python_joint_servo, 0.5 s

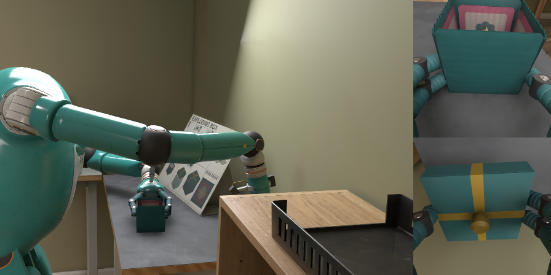R joints 77 48 -61 60 73 -74 -59, 652 -286 70, 25 -1 -97, 6 100 0, 85, tips 0 -54 146, 12 49 147, -12 49 147. L joints 32 31 -39 98 99 -54 21, 360 -52 33, -11 -93 -34, -99 12 0, 80, tips 0 52 146, 12 -44 147, -12 -45 147. Torso joints 475. Base. Camera 142 -1560 593, 24 95 -20, 97 -24 3
right.servo_j([1.342, 0.831, -1.068, 1.039, 1.270, -1.283, -1.034])
right.gripper.move(0.085)
right.move_thumb(0.000, -0.054, 0.146)
right.move_index(0.012, 0.049, 0.147)
right.move_middle(-0.012, 0.049, 0.147)
left.servo_j([0.567, 0.540, -0.688, 1.710, 1.735, -0.946, 0.360])
left.gripper.move(0.080)
left.move_thumb(0.000, 0.052, 0.146)
left.move_index(0.012, -0.044, 0.147)
left.move_middle(-0.012, -0.045, 0.147)
torso.move(0.475)
base.move(0.000, 0.000, 0.000)

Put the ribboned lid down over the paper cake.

right.servo_j([1.312, 0.992, -1.069, 1.583, 1.237, -1.403, -0.643])
right.gripper.move(0.070)
right.move_thumb(0.000, -0.047, 0.146)
right.move_index(0.012, 0.043, 0.147)
right.move_middle(-0.012, 0.043, 0.147)
left.servo_j([0.568, 0.541, -0.687, 1.712, 1.734, -0.946, 0.362])
left.gripper.move(0.065)
left.move_thumb(0.000, 0.038, 0.145)
left.move_index(0.012, -0.032, 0.145)
left.move_middle(-0.012, -0.035, 0.146)
